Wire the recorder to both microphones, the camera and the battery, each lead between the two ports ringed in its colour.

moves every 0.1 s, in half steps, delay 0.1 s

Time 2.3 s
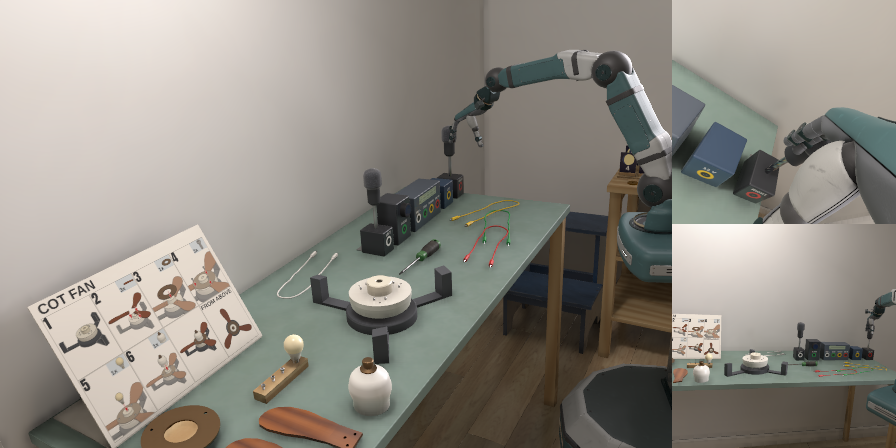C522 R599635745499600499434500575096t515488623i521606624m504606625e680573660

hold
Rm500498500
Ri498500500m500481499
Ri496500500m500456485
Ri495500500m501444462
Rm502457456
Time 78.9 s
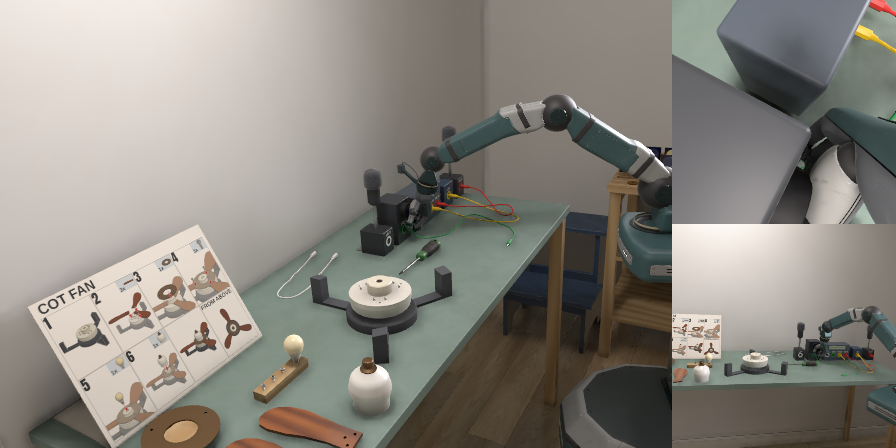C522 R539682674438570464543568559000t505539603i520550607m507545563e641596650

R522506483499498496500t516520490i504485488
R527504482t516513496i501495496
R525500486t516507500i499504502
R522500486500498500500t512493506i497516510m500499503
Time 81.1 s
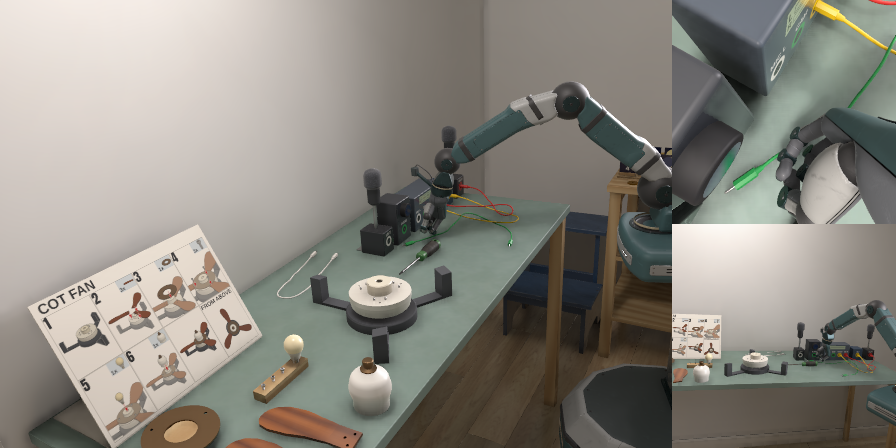C522 R549683667440571463543568559000t512547603i521546603m507543573e648588646

Rt501498500i502502501
R503492498t501498500i501501500
R508484494t501491501i498507500
R519468488500498500500t502485501i497514500
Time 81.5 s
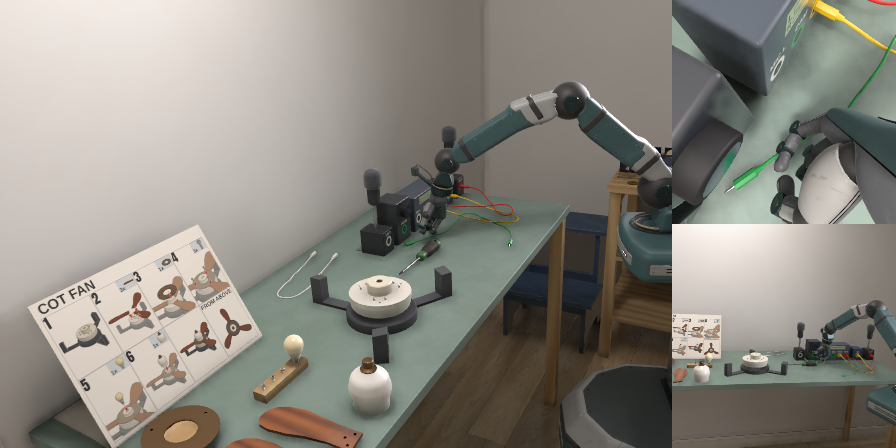C522 R549682667440571463543568559000t513539605i524554608m507543574e648588646

R525456483t501486501i496514500
R528448481500498500500t501492500
R527450482500498500500t501497500
R522462486i498501500
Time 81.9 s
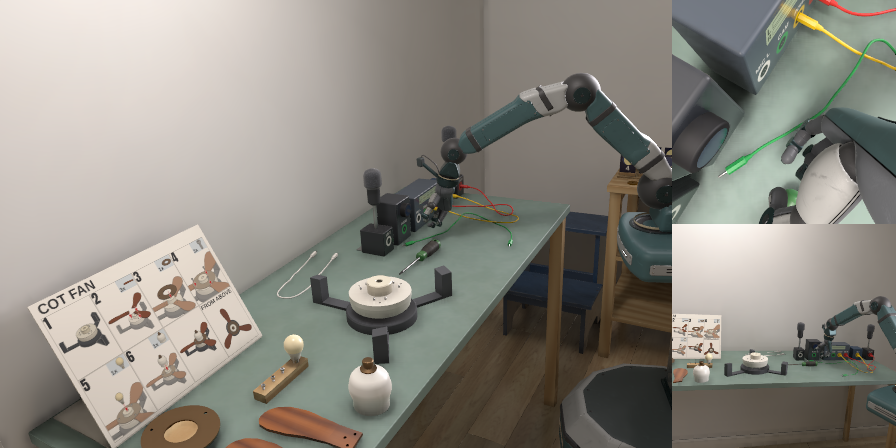C522 R554674664440570462542568560016t515525607i520569608m507543574e655582644

R516476491t501500500i498500500
R506488495i498499500
Rt501501500
Ri499499500
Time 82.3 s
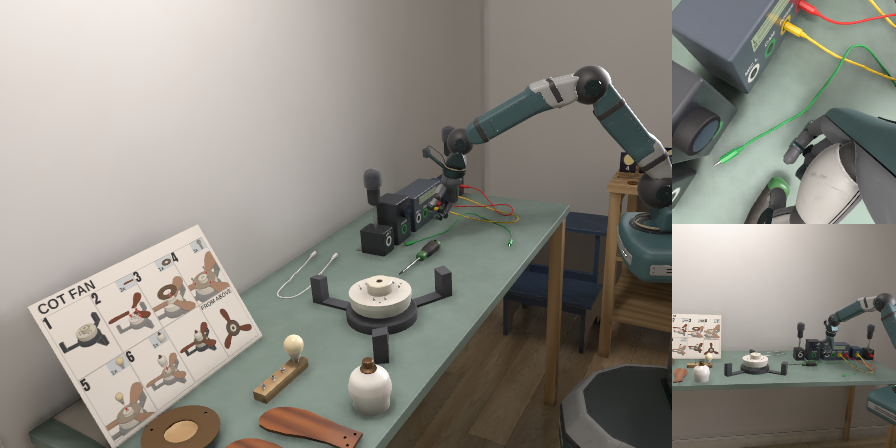C522 R558668661440570462542568560017t516524606i518570608m507543574e659578642

hold
R500500500500498500500
R501490502i500499500
R504478505501494502500
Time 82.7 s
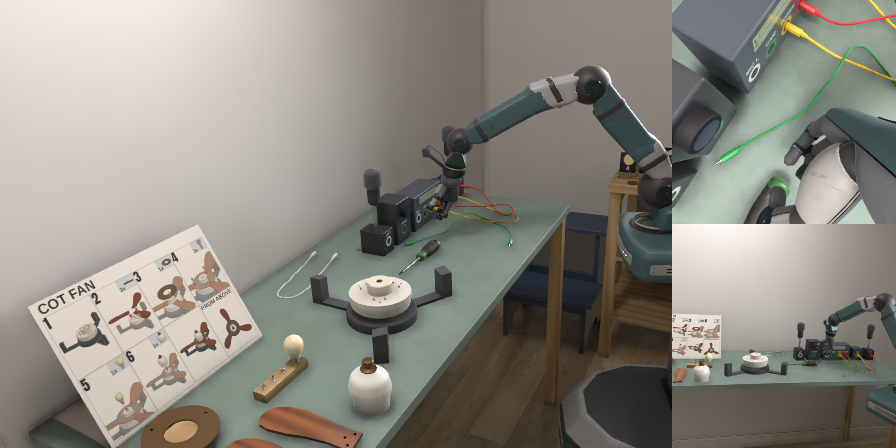C522 R557667661441571461541568561016t517525606i517569608m507543574e659578642

R508476514508484507500
R515482524512472513500
R519494531520460517500
R521506534527452519500
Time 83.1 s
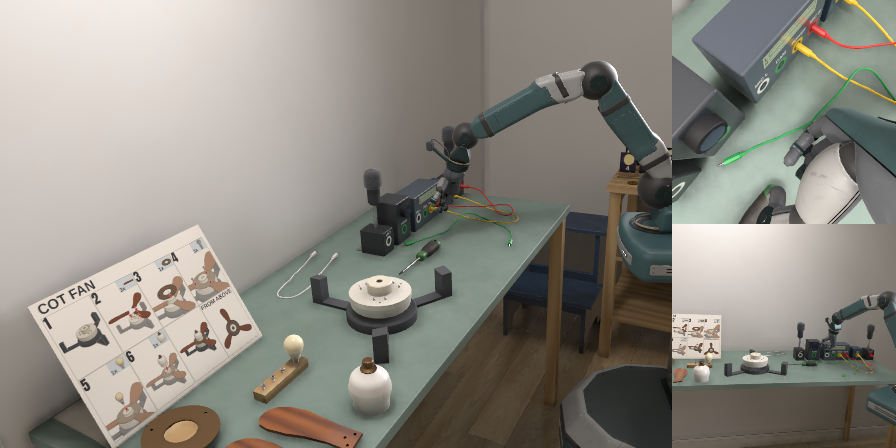C522 R560663665442570457527566571015t517525606i517568608m507543574e663576643

R522514536532448519500
R522518536536448518500
R521520534540450517500
R521524531544452515500
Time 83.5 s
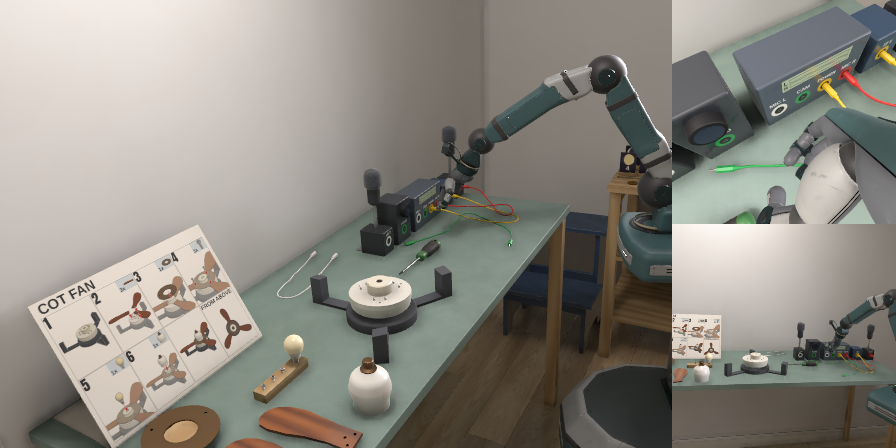C522 R564666672450574455489546588015t517525606i517568608m507543574e669573644

R523528533544454512500
R523534533546458511500
R520542530543464507500
R518548524538472507500
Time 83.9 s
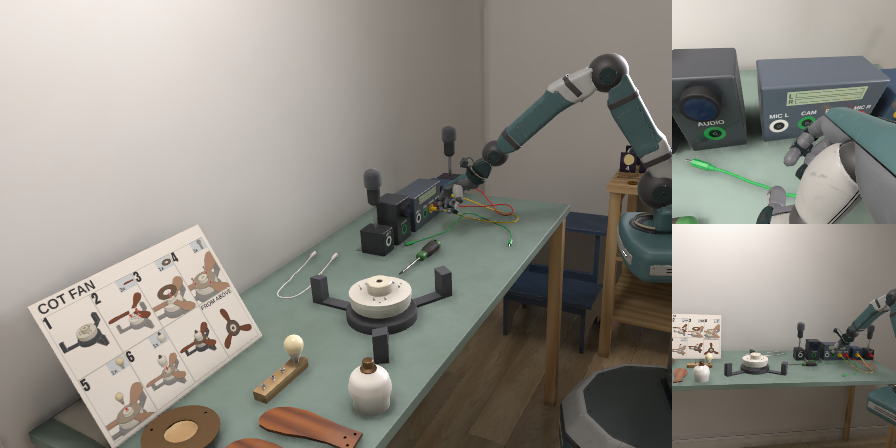C522 R569673679457583465456514589015t517525606i517568608m507543574e671572645

R513546518524482505500
R507536510511492502500
R502520503
hold
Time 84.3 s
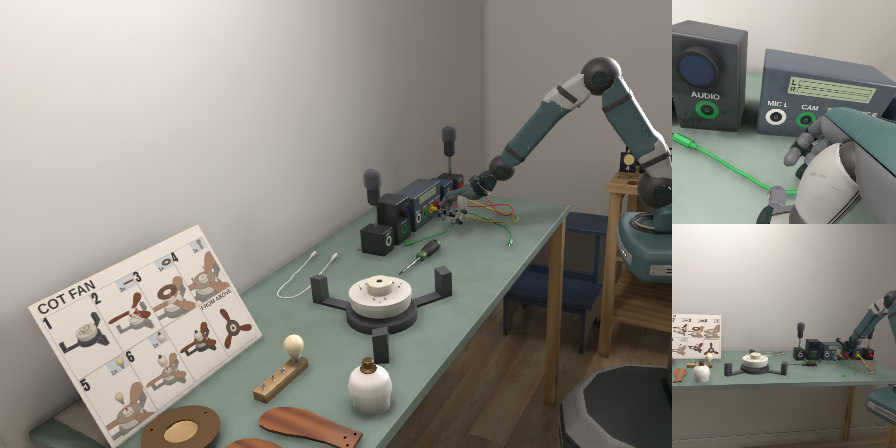C522 R572682682458587474446500584015t517525606i517568608m507543574e668574648

hold
hold
R488502497500498500500
R471504492500496500500
R456514485500494500500
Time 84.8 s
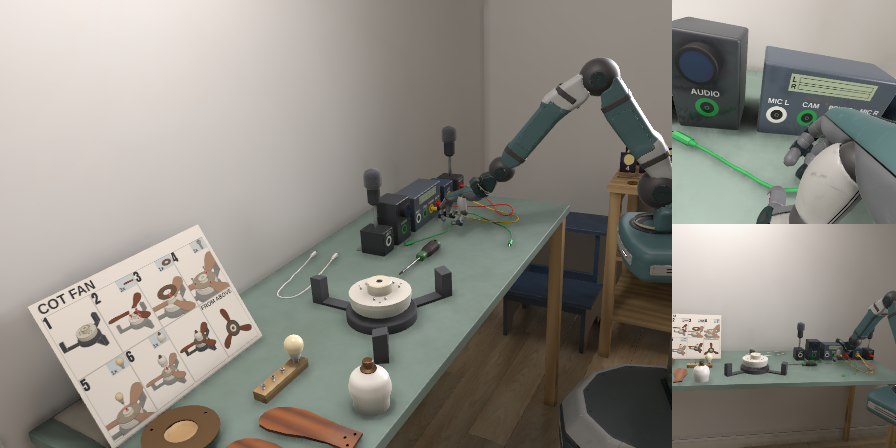C522 R571683682458587473446500584015t517525606i517568608m507543574e667575648

R448522481498494501500
R459528486498496501500
R478530491
R493528498
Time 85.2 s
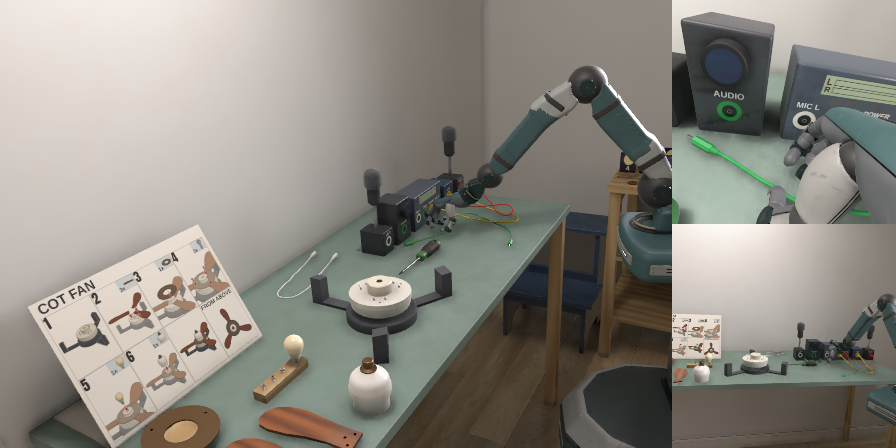C522 R562687679460587471443500582015t517525606i517568608m507543574e659580649

R497522500
R500514500
hold
hold
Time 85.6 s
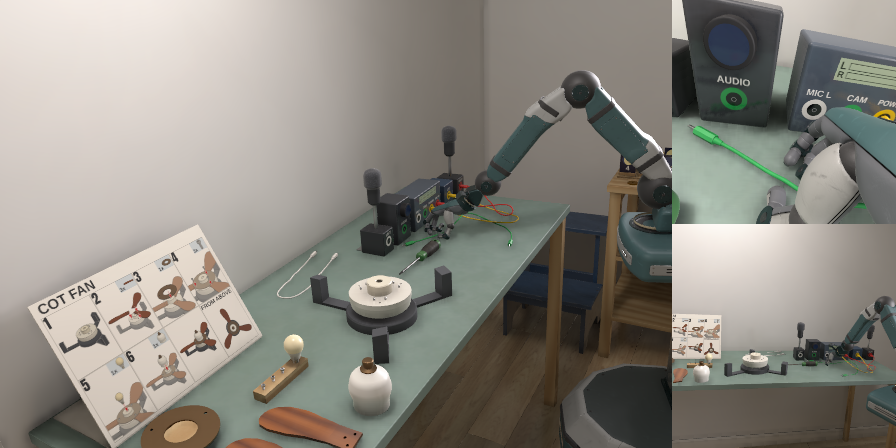C522 R560691678459587471442500582015t517525606i517568608m507543574e656582650

Rt500505500i500495500
hold
hold
Ri501495500
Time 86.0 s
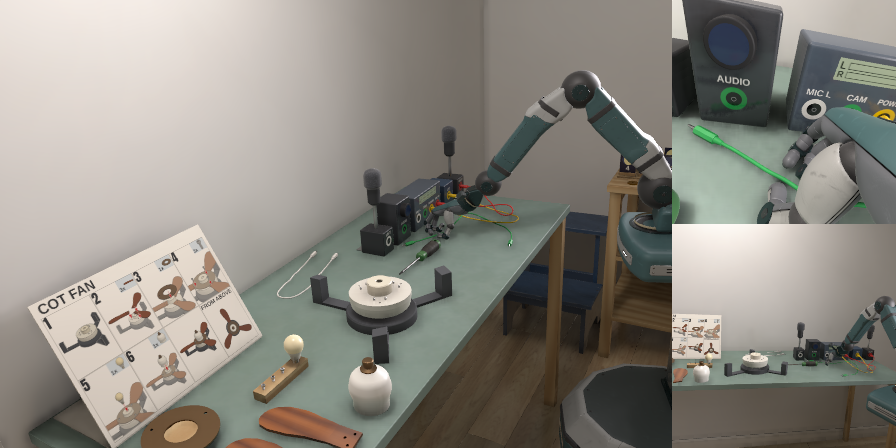C522 R560691678459587471442500582009t518529606i518564608m507543574e656582650

Rt500502500i501495500
Ri501495500
Rt500503500i501495500
Rt499503500i500495500
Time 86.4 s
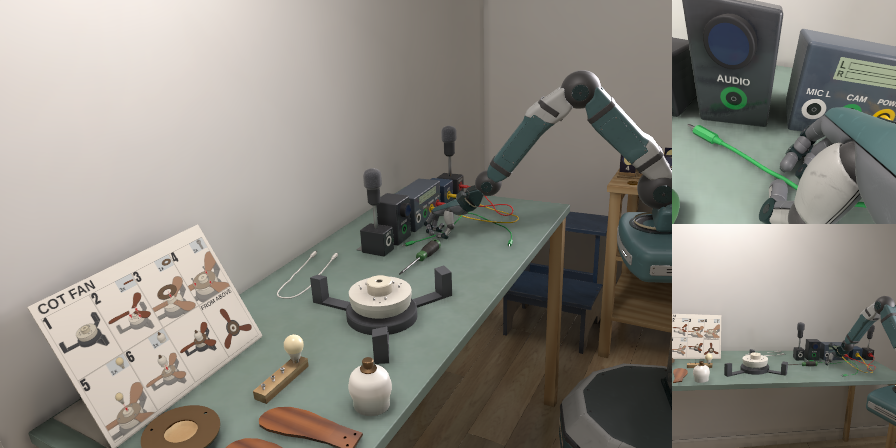C522 R561691678459587471442500582004t518531606i519559608m507543574e656582650

Rt499504500i500495500
Rt499504500i500495500
Rt500504500
Ri501495499
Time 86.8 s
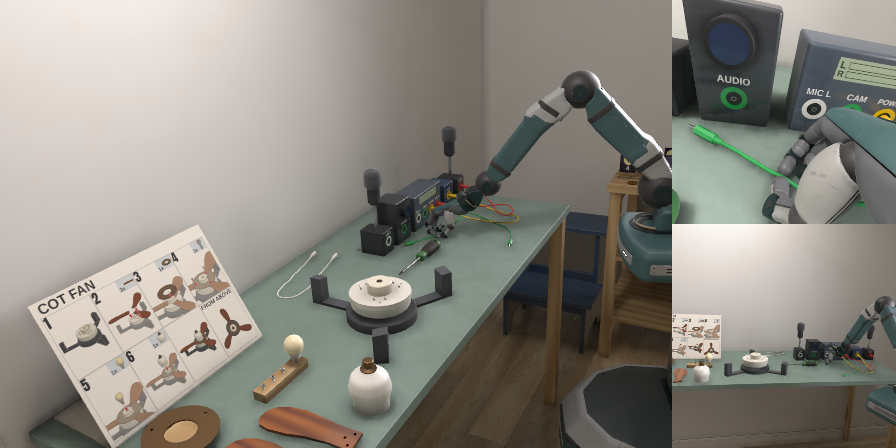C522 R561691678459587471442500582000t518535606i519553608m507543574e656582650

Rt500503500
Rt500504500i501495499
Rt500501500i500498499
Rt500503499i500496498
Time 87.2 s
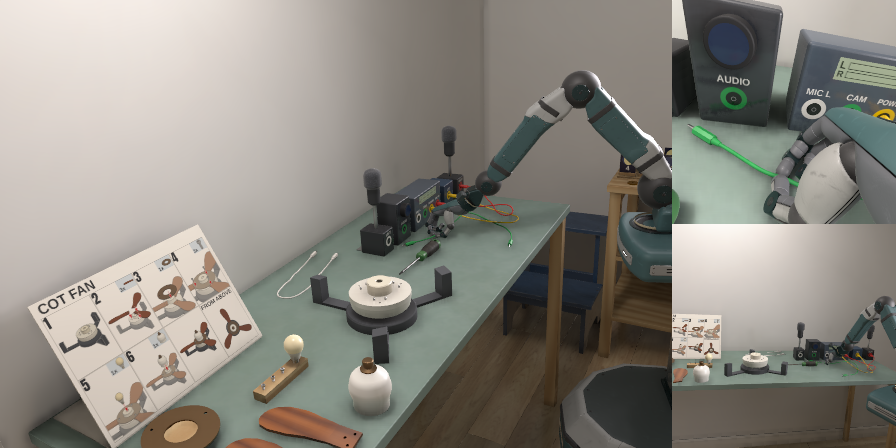C522 R561691678459587471442500582000t518537607i520551608m507543574e656582650

R500502500t500507496i501493495m500500497
Rt501510495i502491494
R500500500m500500497
R500494500m500500497
